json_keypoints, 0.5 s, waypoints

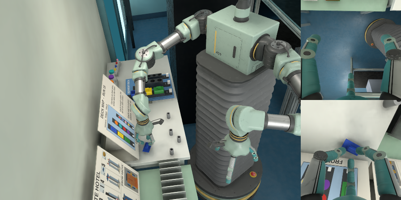R 574 -63 55, 0 0 -100, 78 63 0, 28, tips 0 -22 146, 19 11 146, -19 11 147. L 456 383 269, 0 0 -100, 0 -100 0, 142, tips 0 82 147, 71 -41 147, -71 -41 147. Base. Camera 962 723 1136, -36 -64 -67, -81 57 -11
{"right": {"points": [574.1, -63.1, 175.1, 555.4, -78.1, 55.1, 592.7, -47.9, 55.1], "thumb": [0.0, -22.0, 146.4], "index": [19.1, 11.0, 146.4], "middle": [-19.0, 11.0, 146.6]}, "left": {"points": [455.9, 383.5, 389.5, 455.7, 302.3, 269.6, 455.6, 464.4, 269.3], "thumb": [0.0, 82.0, 146.6], "index": [71.1, -41.0, 146.5], "middle": [-71.1, -41.1, 146.5]}, "base": [0.0, 0.0, 0.000]}

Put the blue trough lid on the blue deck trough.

{"right": {"points": [572.4, -67.3, 145.4, 553.7, -82.2, 25.4, 590.9, -52.0, 25.4], "thumb": [0.0, -21.4, 146.4], "index": [19.7, 11.1, 146.3], "middle": [-19.5, 11.3, 146.5]}, "left": {"points": [455.8, 383.3, 389.5, 455.5, 302.1, 269.6, 455.5, 464.2, 269.4]}}
